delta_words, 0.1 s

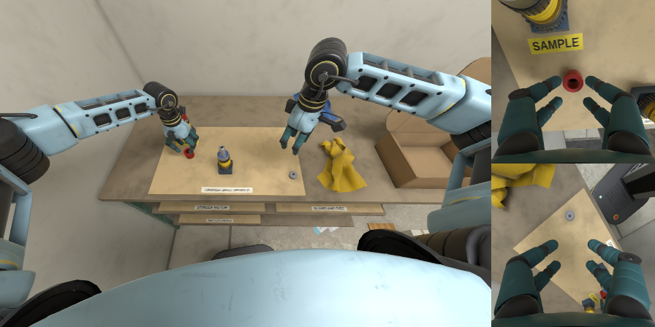R 147 380 312, 0 100 0, -60 0 -80, 41, tips 18 -29 130, 19 29 131, -19 28 131, -19 -28 131. L -234 508 393, 0 100 0, 99 0 -11, 33, tips 19 25 131, 19 -24 131, -19 -25 131, -19 24 131. Base. Camera 587, 0 85 53, 100 0 0

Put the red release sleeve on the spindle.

R right 0 close 1t500500500i500500500m500500500r500500500 L right 1 down 26 away 1 tipaway 0t500500500i500500500m500500500r500500500 B500500500
